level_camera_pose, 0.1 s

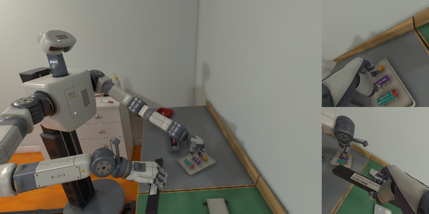R -47 536 463, 26 95 19, 96 -27 4, 29, tips 15 25 124, 20 69 126, 5 68 125, -12 68 122, -27 67 109. L 159 645 714, 5 100 3, -88 6 -48, 29, tips 16 -25 125, 24 -69 126, 6 -68 125, -10 -40 66, -21 -39 59. Camera 693, -2 44 90, 100 5 0
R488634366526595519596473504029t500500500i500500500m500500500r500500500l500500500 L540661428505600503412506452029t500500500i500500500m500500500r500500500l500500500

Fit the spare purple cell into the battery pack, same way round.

R488634366526595519596473504014t502522493i500487497m500495499r500497499l500499500 L540666428505600502412506452028i500499500m500499500r500500499l500500499
